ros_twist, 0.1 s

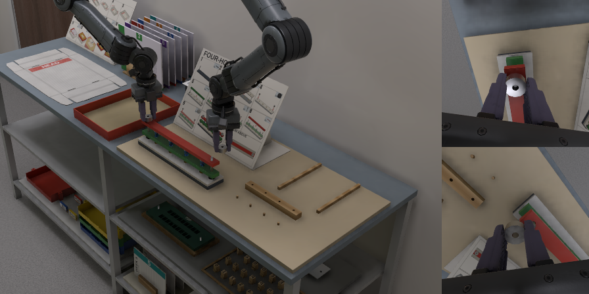R 49 -269 167, 0 0 -100, -85 53 0, 27. L 29 91 130, 0 0 -100, 96 -28 0, 27. Base. Camera -1023 -1422 1145, 58 62 -53, 74 -67 2

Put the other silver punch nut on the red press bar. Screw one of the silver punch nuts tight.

right_twist: {linear: {x: -0.026, y: 0.134, z: -0.017}, angular: {x: 0.00, y: 0.00, z: 0.00}}
right_gripper: {position: 0.000}
left_twist: {linear: {x: 0.000, y: 0.000, z: 0.000}, angular: {x: 0.00, y: 0.00, z: 0.00}}
left_gripper: {position: 0.000}
cmd_vel: {linear: {x: 0.000, y: 0.000}, angular: {z: 0.00}}
